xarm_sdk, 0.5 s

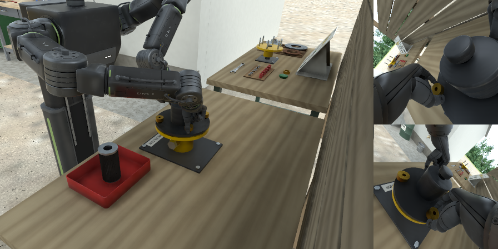R 567 -52 138, -1 0 -100, -27 96 0, 14, tips 13 21 104, 12 58 105, 6 36 62, -8 34 55, -18 32 50. L 451 61 137, 0 0 -100, -54 -84 0, 14, tips 12 -21 104, 13 -58 105, 6 -37 63, -8 -34 55, -18 -32 50. Base. Camera 906 -682 572, -42 75 -51, 86 51 4
right.set_servo_cartesian([567.3, -52.5, 138.0, 180.0, -0.3, -164.3])
right.set_gripper_position(144)
right.move_thumb(12.5, 21.0, 104.2)
right.move_index(12.4, 58.4, 105.4)
right.move_middle(5.7, 36.1, 61.8)
right.move_ring(-8.0, 34.2, 55.0)
right.move_little(-18.2, 32.3, 50.1)
left.set_servo_cartesian([450.7, 60.9, 136.7, -179.8, 0.2, -32.5])
left.set_gripper_position(145)
left.move_thumb(11.9, -21.2, 104.4)
left.move_index(12.7, -58.2, 105.3)
left.move_middle(5.7, -36.8, 62.5)
left.move_ring(-8.0, -33.9, 55.2)
left.move_little(-17.6, -32.5, 49.9)
base.move(0.0, 0.0, 0.0)

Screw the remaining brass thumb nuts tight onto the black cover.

right.set_servo_cartesian([565.9, -53.1, 139.0, 180.2, 0.2, -218.1])
right.set_gripper_position(0)
right.move_thumb(14.0, 36.3, 100.0)
right.move_index(14.8, 40.7, 100.2)
right.move_middle(5.7, 36.2, 58.9)
right.move_ring(-8.0, 34.2, 52.1)
right.move_little(-17.2, 33.3, 48.1)
left.set_servo_cartesian([450.1, 60.6, 139.0, -180.0, 0.1, -86.0])
left.set_gripper_position(0)
left.move_thumb(14.0, -38.1, 99.6)
left.move_index(15.1, -41.0, 100.4)
left.move_middle(5.7, -36.9, 58.8)
left.move_ring(-8.0, -34.0, 52.0)
left.move_little(-17.6, -33.0, 48.0)
base.move(0.0, -0.1, 0.0)
